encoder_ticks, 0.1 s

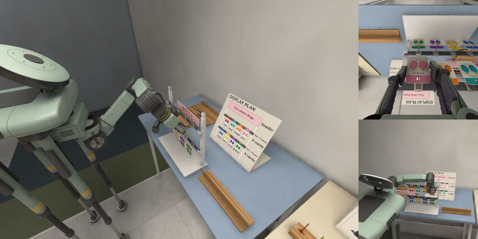R joints -23 122 67 103 86 106 87, 668 -236 256, 53 10 -84, -18 98 0, 51. Torso joints 598. Base. Camera 499 -782 747, 22 77 -60, 95 -32 -7
1783,3436,2810,3222,3031,3250,3038,51,598,0,0,2048

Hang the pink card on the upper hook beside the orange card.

1781,3432,2815,3221,3038,3245,3042,45,598,0,0,2048
